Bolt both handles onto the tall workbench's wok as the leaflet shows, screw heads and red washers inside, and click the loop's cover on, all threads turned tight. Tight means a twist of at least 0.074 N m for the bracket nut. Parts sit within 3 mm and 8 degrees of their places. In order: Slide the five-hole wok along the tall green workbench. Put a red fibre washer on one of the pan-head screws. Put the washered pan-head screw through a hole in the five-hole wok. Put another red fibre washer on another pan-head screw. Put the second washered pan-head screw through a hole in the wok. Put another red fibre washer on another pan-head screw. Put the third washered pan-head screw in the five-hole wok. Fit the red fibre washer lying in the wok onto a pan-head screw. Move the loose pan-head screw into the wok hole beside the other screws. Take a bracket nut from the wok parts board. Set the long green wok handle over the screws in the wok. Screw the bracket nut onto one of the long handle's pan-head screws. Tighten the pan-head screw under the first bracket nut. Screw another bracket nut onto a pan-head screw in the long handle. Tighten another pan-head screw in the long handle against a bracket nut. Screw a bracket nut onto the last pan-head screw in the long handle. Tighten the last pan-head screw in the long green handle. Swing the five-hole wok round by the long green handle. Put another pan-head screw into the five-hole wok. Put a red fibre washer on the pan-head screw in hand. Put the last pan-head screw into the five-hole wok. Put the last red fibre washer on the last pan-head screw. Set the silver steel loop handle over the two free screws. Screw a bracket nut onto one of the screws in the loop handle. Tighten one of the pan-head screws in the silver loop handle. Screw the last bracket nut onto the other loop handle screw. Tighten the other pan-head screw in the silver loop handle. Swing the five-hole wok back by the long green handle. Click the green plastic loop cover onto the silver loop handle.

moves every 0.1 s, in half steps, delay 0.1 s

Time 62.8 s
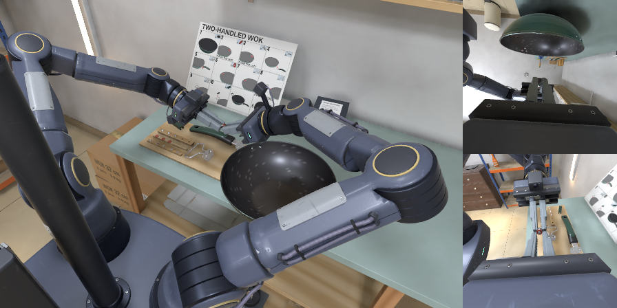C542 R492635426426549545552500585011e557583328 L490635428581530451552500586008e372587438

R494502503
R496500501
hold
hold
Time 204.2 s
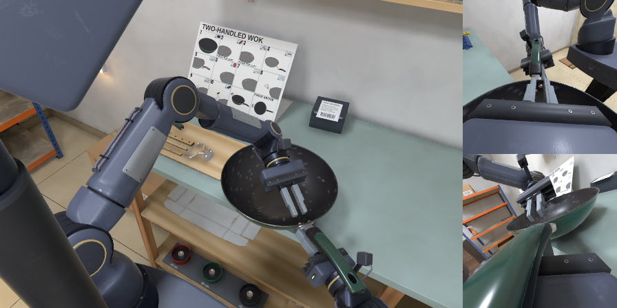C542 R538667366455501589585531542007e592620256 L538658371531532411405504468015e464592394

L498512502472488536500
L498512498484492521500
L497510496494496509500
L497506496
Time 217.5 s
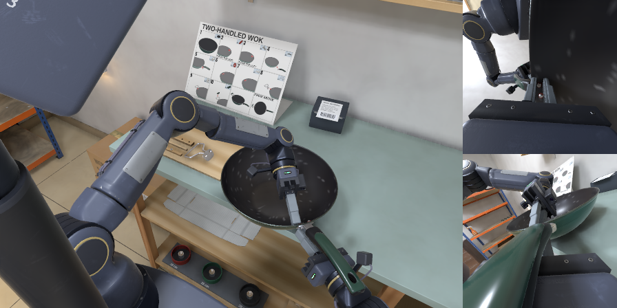C542 R538667366455502589585531542007e592620256 L536665368514537408507592538013e463605401

L498492498469460601500
L500492498468460607500
L502494498468460607500
L504494499468458607500
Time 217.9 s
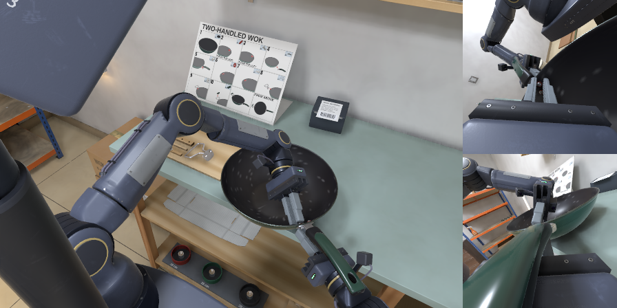C542 R538667366455501589585531542007e592620256 L537663368517527405437577511013e466605399

L502494500468458605500
L502496500468458605500
L504498499470460603500
L504498501471462597493
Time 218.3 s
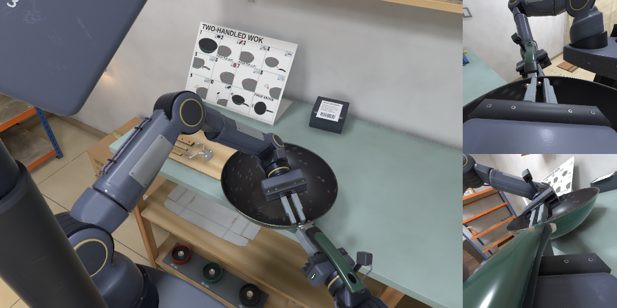C542 R538667366455501589585531542007e592620256 L538663368527522406404512475013e467602397

L502498502481474564500
L498498500492490526500
L498498498499498504500
hold
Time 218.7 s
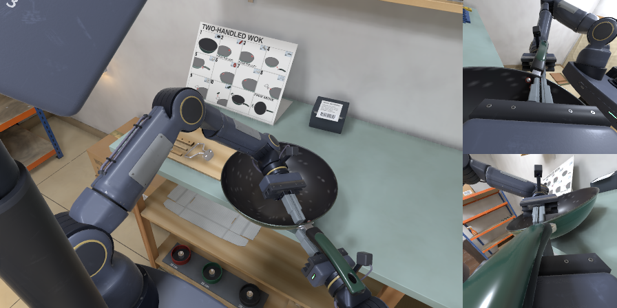C542 R538667366455502589585531542007e592620256 L539663369532522408411473462002e467598396

hold
L497498496503504491500
L495498497513518457500e507514503
L493500495524532418500
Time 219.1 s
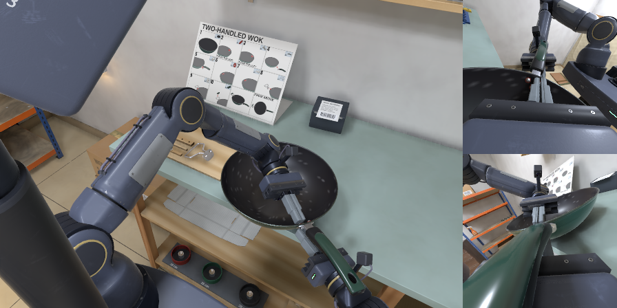C542 R538667366455501589585531542007e592620256 L539663369532522408410477463002e467598396

L491500496530540397500
L491500496531542391500
L491502496531544391500
L493504495531542391500
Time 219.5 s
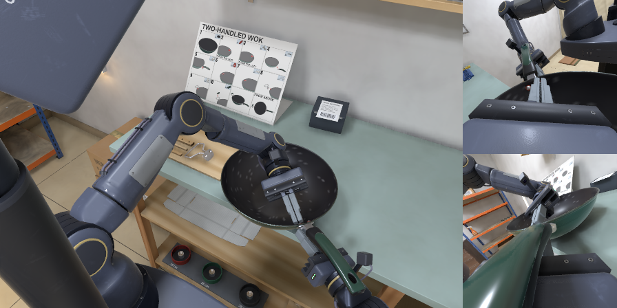C542 R538667366455501589585531542007e592620256 L537663369522523405412547491002e467602398

L493504497531542391500
L493504497532542393500
L496504499532542395500
L496504499531540399500
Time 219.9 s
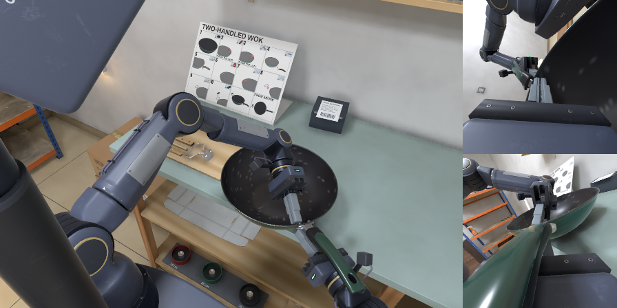C542 R538667366455501589585531542007e592620256 L537664369515532406471592527002e465605399

L496504499519526434500
hold
L497500496501502496500
hold
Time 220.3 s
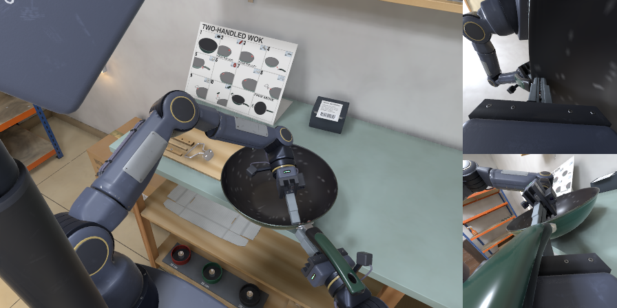C542 R538667366455501589585531542007e592620256 L536665369514537408512591539002e463605401

hold
L497500496500500500512
hold
hold
hold
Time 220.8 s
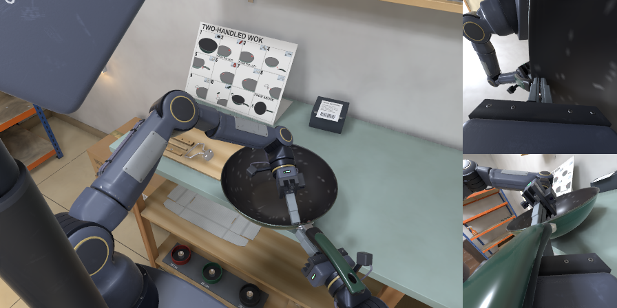C542 R538667366455502589585531542007e592620256 L536665369514537408512591539009e463605401

L498498500500500502500
L498496500492486534500
L498494500479470575500
L498492498469460599500
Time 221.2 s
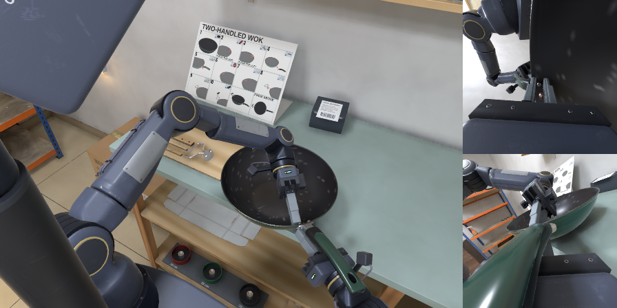C542 R538667366455501589585531542007e592620256 L536665369514537408503593538014e463604400

L500492498468460605500
L500492498468460605500
L502494498468458607500
L502494500468458605500
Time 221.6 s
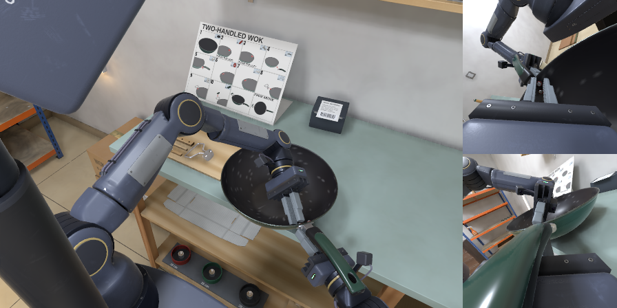C542 R538667366455501589585532542007e592620256 L537663369517527405432573508014e466604399

L504496501468458607496
L504498501468458605500
L504498499469460601500
L502498500478472571500
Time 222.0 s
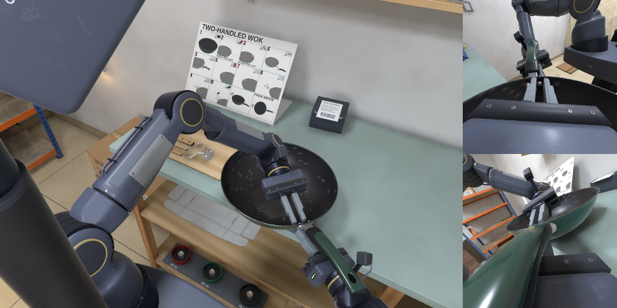C542 R538667366455501589585531542007e592620256 L538663369528522406404506473014e467600397

L500498500490488532500
hold
L498498500500500500500
hold
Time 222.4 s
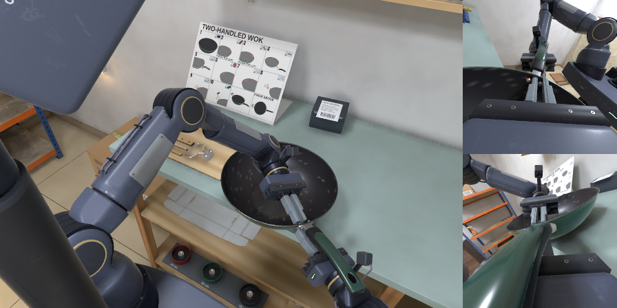C542 R538667366455501589585531542007e592620256 L539663369532522408411473463010e467598396

hold
hold
L497500496
hold
L497500496
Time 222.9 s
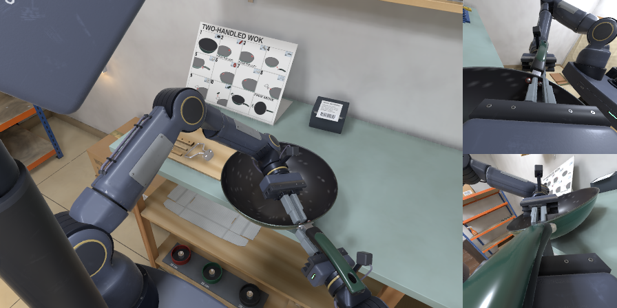C542 R538667366455501589585531542007e592620256 L539663369532522408412473462010e467598396

hold
hold
L498498498500500500496
hold
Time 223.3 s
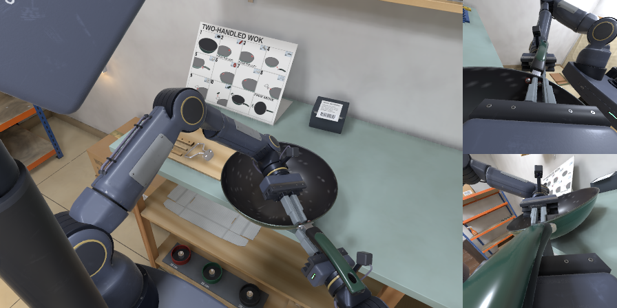C542 R538667366455501589585531542007e592620256 L539663368532522408411473462010e467598396

hold
hold
L498498498503502491500
L495498497513516457500
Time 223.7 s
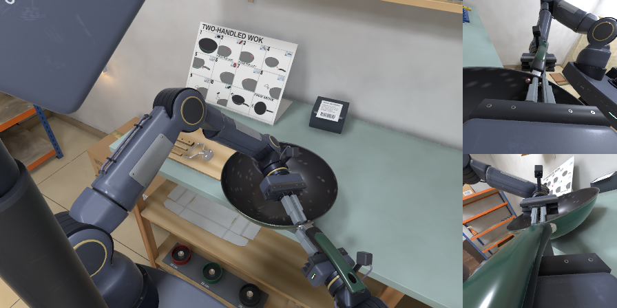C542 R538667366455501589585531542007e592620256 L539663368532522408411473462008e467598395

L491498497524532420500
L491500497531540399500e501524508
R498498500 L491500497530540395500e501522508
L489502498532542393500
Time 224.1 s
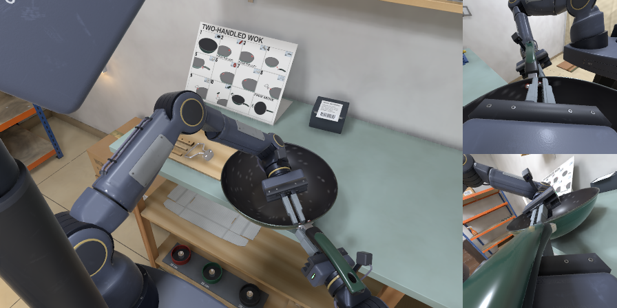C542 R538667366455501589585531542007e592620256 L538663368524523406406529483008e467601397

L489502498532542393500
L492504499530542395500
L492506499530542393500
L494506501530542395500
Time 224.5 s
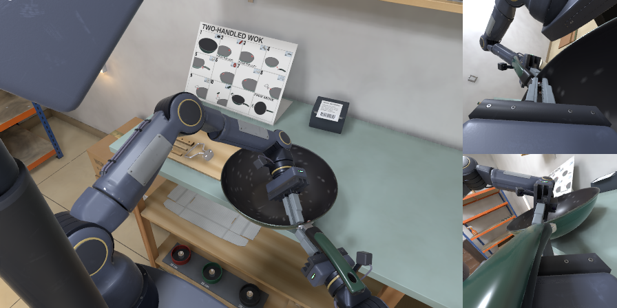C542 R538667366455502589585531542007e592620256 L537664368515530406452586519008e466604399

L494504501531538399500
R498498500500500500500 L496502501519526436500
L496500499508510476500
L498500498501502496500
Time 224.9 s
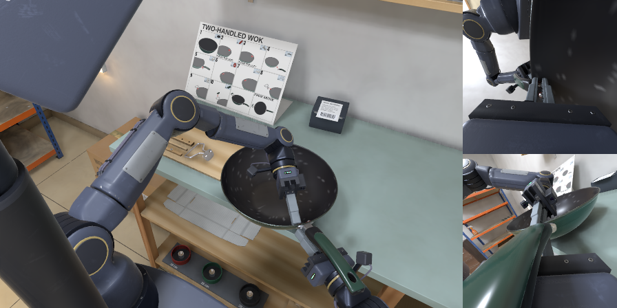C542 R538667366455502589585532543007e592620256 L537665368514538408511591539008e463604400

hold
L496500499500500500506
hold
hold
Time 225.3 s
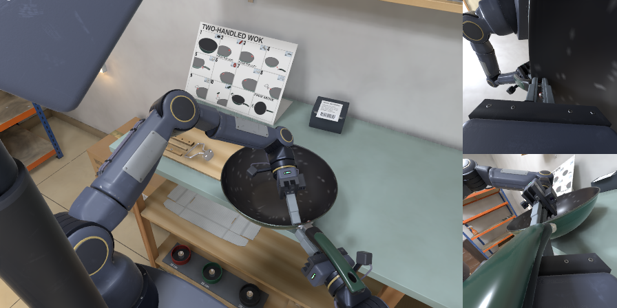C542 R538667366455502589585532543007e592620257 L537665368514538409512591540008e463604401

L498498498
L498496498497498507500
L498494500487484541500
L496492503476468580500
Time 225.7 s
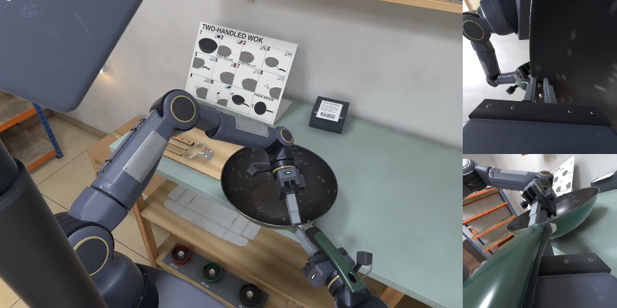C542 R538667366455502589585532542007e592620256 L536665368514537408507592538014e463604400

L498492500470460603500
L500492498468460605500
L502494498468460605500
L502494500468458605500
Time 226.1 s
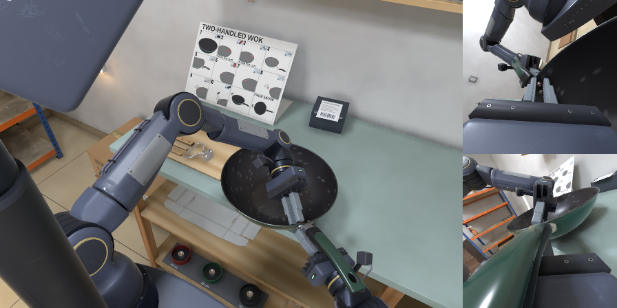C542 R538667366455502589585532542007e592620256 L537663369517527405437577511014e466604399

L502494500468460603500
L504496501468458605496
L504498501468458607500
L504498501471462601500
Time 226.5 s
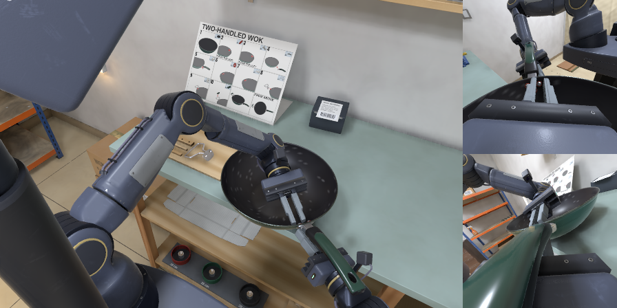C542 R538667366455502589585532542007e592620256 L538663369527522406404512475014e467602397

L502498500481474564500
L500498500492490526500
hold
hold
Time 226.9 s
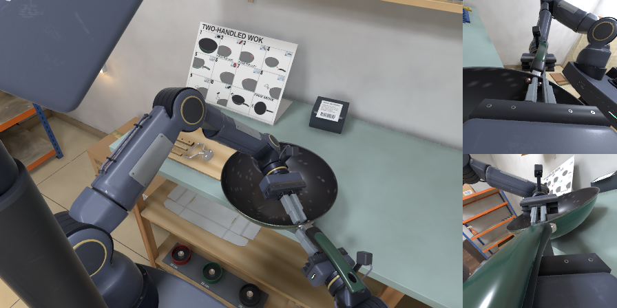C542 R538667366455502589585532542007e592620256 L539663369532522408412472462010e467598395

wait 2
L497498496
L497500496
L497500496
hold
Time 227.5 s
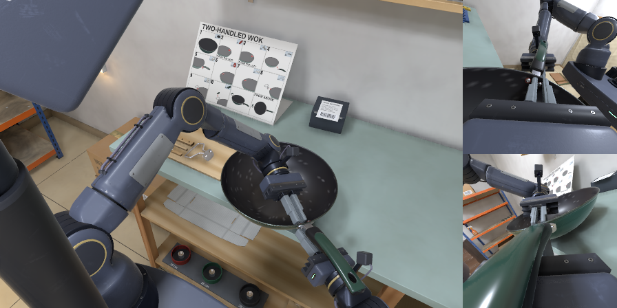C542 R538667366455502589585532542007e592620256 L539663369532522408411473463010e468598395

hold
L498498498500500500496
hold
hold
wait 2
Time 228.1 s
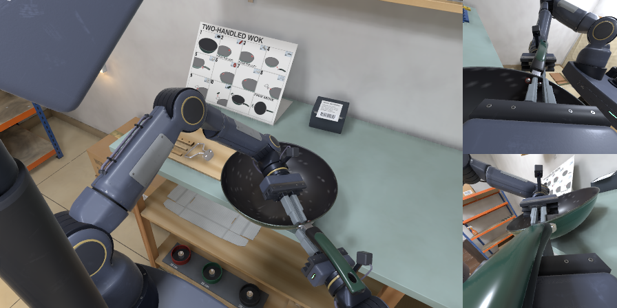C542 R538667366455502589585532542007e592620256 L539663368532522408411473463010e468598395

hold
L496498499501502492500
L493498497513516457500
L491498497524530420500
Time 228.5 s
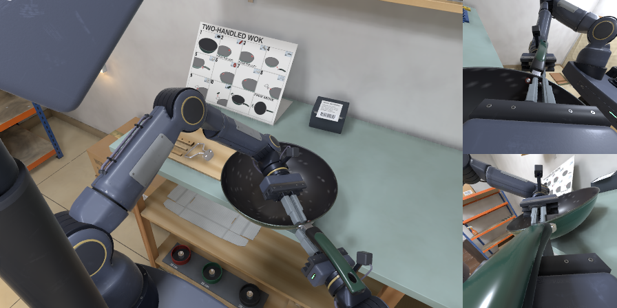C542 R538667366455502589585532542007e592620256 L539663368532522408411474463009e467598396

L491498497529540399500
L491500497532542393500
L491502497532542395500e499516504
L491502497532540395500e501512504
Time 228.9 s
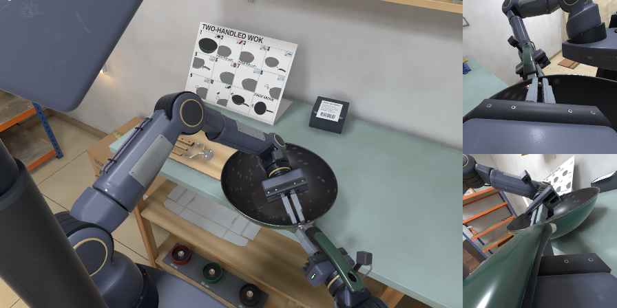C542 R538667366455502589585532542007e592620256 L538663368523523405409540488009e467603398

L492504499530542395500
L492504499530542395500
L494506499530542395500
L494506501529538401500
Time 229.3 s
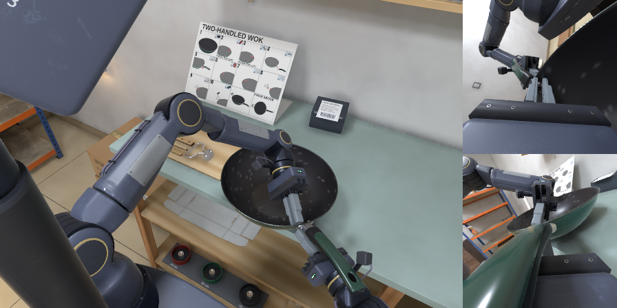C542 R538667366455502589585532542007e592620256 L537664368515531406462590524009e466604399

L496504501519526436500
L496500499508510476500
L496500499501502496500
hold
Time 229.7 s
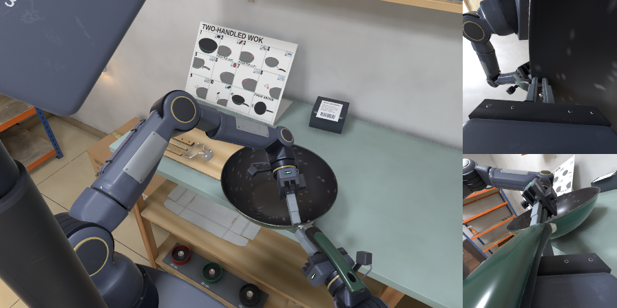C542 R538667366455502589585532543007e592620256 L537665368514538409512591540008e463604400

hold
L496500499500500502505
hold
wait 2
L498498498
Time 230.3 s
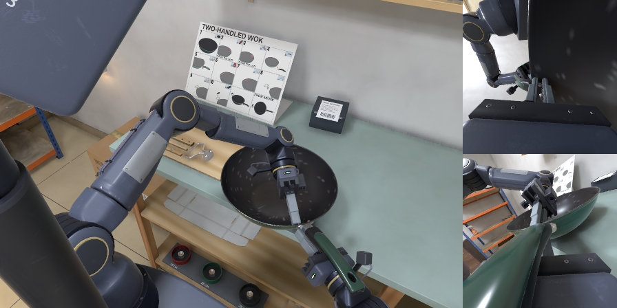C542 R538667366455502589585532543007e592620256 L536665368514538409512591540013e463604400

hold
L498498500497496507500
L496496501487484541500
L496492501476468580500
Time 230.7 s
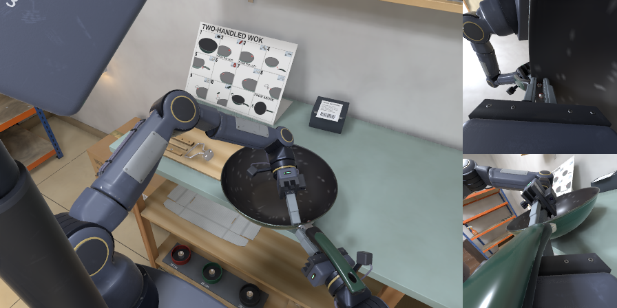C542 R538667366455502589585532542007e592620256 L536665368514538408510591539013e463604400

L498490500469460601500
L500492500468458605500
L502494498468460605500
L504494497468460605500
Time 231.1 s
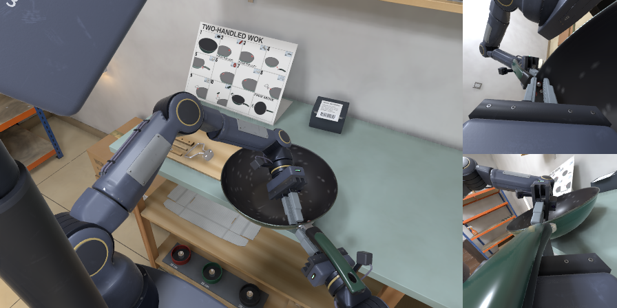C542 R538667366455502589585532542007e592620256 L536664369516529406446582516013e466604399

L504494499468458605500
L502496502468458607497
L502498502468460605500
L504498499469460601500
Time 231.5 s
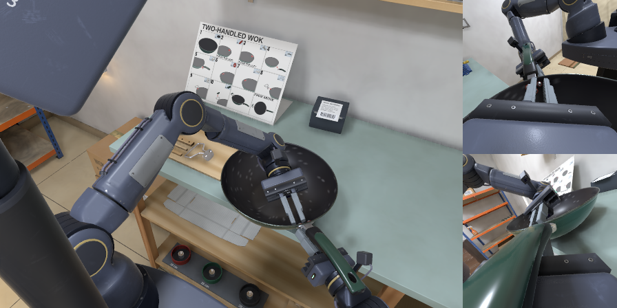C542 R538667366455502589585532542007e592620256 L538663369525522406405523480013e467601397

L502498500479474567500
hold
hold
hold
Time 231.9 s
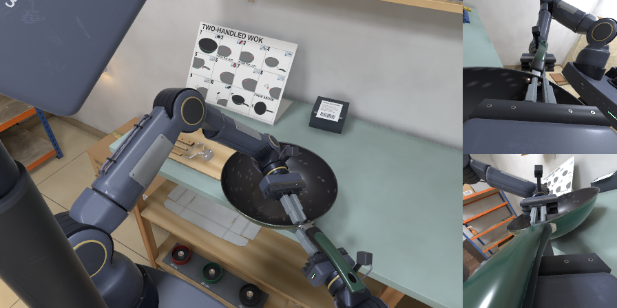C542 R538667366455502589585532542007e592620256 L539663369532522408411472463010e467598395

hold
hold
L498500498
L499500496
L499500496
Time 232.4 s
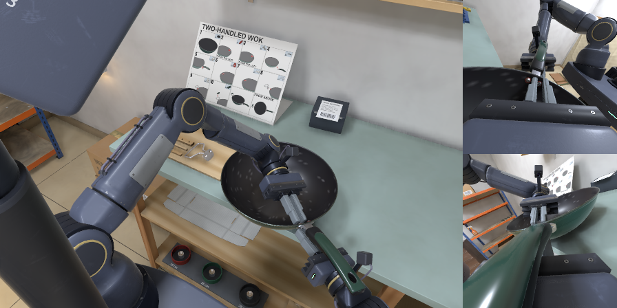C542 R538667366455502589585532542007e592620256 L539663369532522408411473463010e467598395

R496496501 L499500496
hold
L497500496500500500496
hold
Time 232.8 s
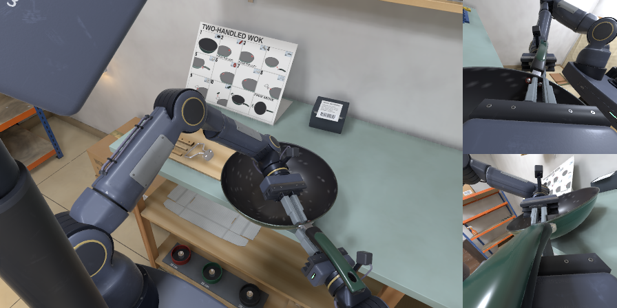C542 R538667366455502589585532542007e592620256 L539663368532522408411473463010e468598395

hold
hold
hold
hold
L497498496503502493497
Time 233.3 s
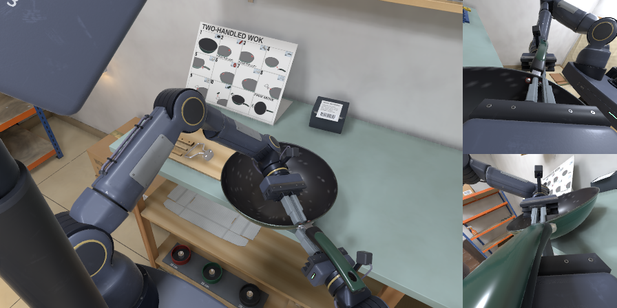C542 R538667366455502589585532542007e592620256 L539663368532522408411473463008e468598395

L495498497513516459500
L493498495524532420500
L491500496530540397500
L491502496532540393500
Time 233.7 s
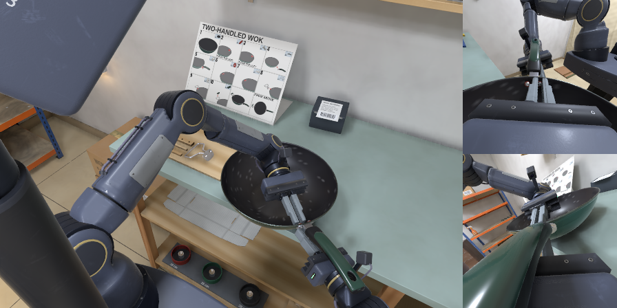C542 R538667366455502589585532542007e592620256 L538663368527522406404511475008e467600396

R498498500 L491502497532542393500
L491504497532542393500e503514504
L491504497532542393500e501508504
L491506497532542393500
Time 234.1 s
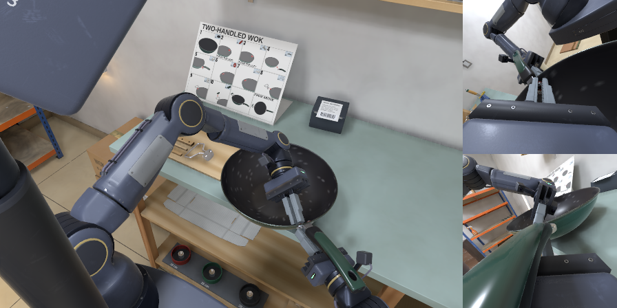C542 R538667366455502589585532542007e592620256 L537664368518527405437577510008e467604398

L494506499532542395500
L494506499529540401500
L496504499519526438500
hold
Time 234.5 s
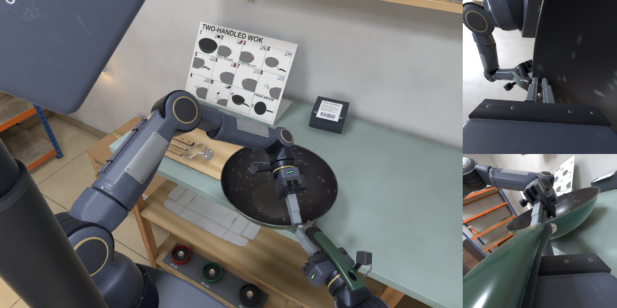C542 R538667366455502589585532542007e592619256 L537665368514537408507592538008e464604400

L496502499501502496500
hold
hold
L498498498500500500500
hold
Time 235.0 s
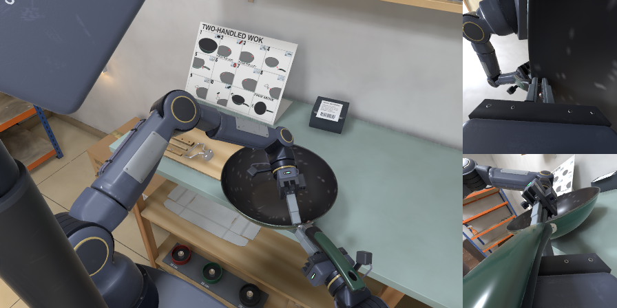C542 R538667366455502589585532542007e592619257 L537665368514537408513591539008e463604400

hold
hold
L496498499500500500506
hold
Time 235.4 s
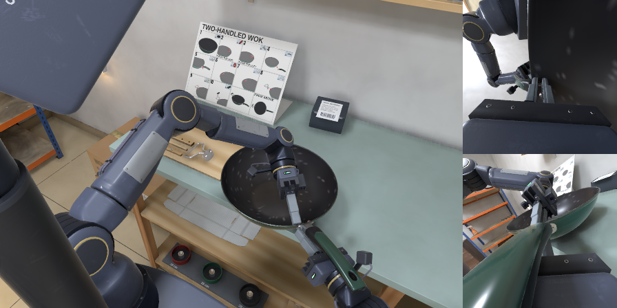C542 R538667366455502589585532542007e592619256 L537665368515537408513591539008e463604400

hold
hold
hold
L498500500
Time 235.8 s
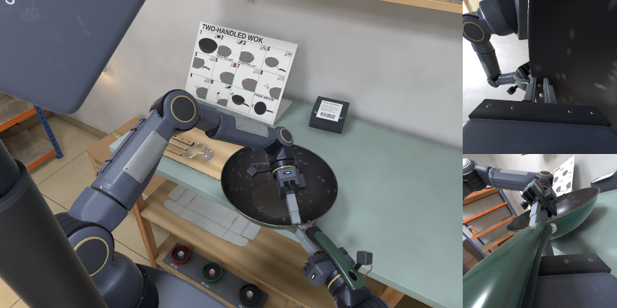C542 R538667366455502589585532542007e592619256 L537665368515537408513591539014e463604400

L498500500498500502500
L496496501490488536500
L496492501479472575500
L498492500471462599500
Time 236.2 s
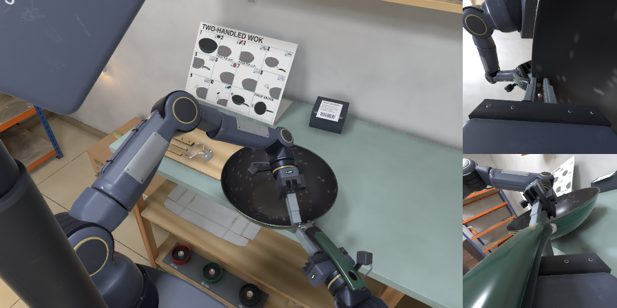C542 R538667366455502589585532542007e592619256 L536664369514535407496594535014e464604400

L498494498468458605500
L500494498468458607500
L502492498468460607500
L504494499468460607500
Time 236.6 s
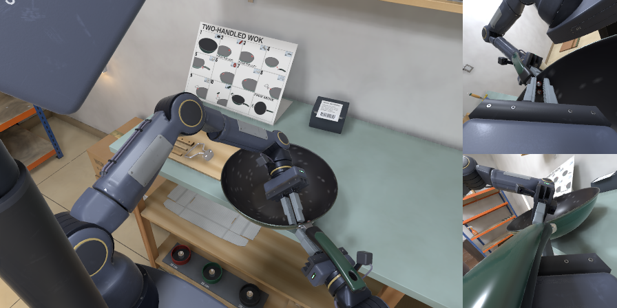C542 R538667366455502589585532542007e592620256 L537663368519526405426567504014e466604398

L504496501468458605496
L504496501470458605500
L502498502470460603500
L500498500478472571500
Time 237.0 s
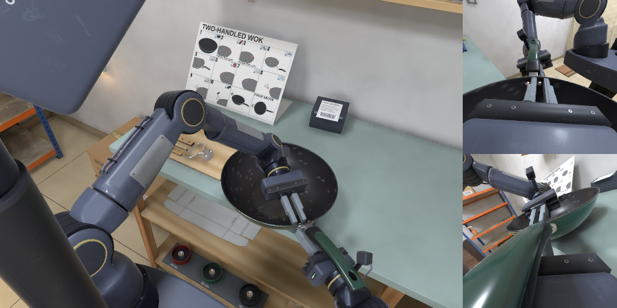C542 R538667366455502589585532542007e592620256 L538663369529522407405496470010e468600396

L500500500491488530500
hold
L498500498500500500500
L496498499
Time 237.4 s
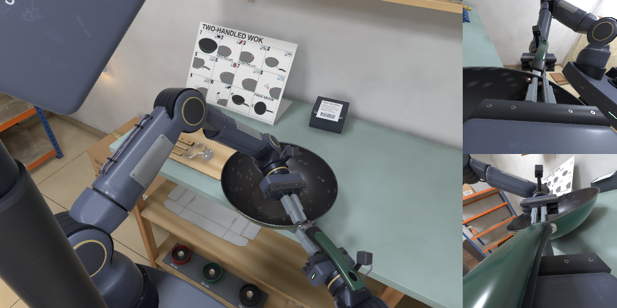C542 R538667366455502589585532542007e592620256 L539663369532522408411472463010e468598395

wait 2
L498500498
hold
L499500496
L499500494
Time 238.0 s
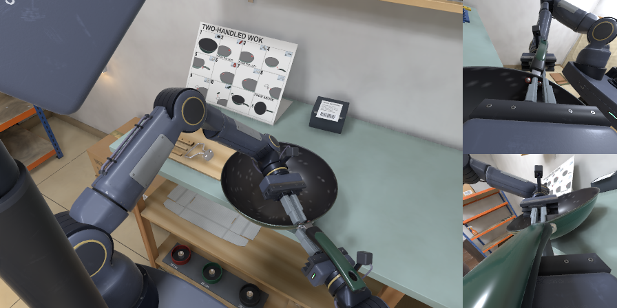C542 R538667366455502589585532542007e592620256 L539663369532522408411473462010e468598395

hold
L497500496500500500496
hold
hold
hold
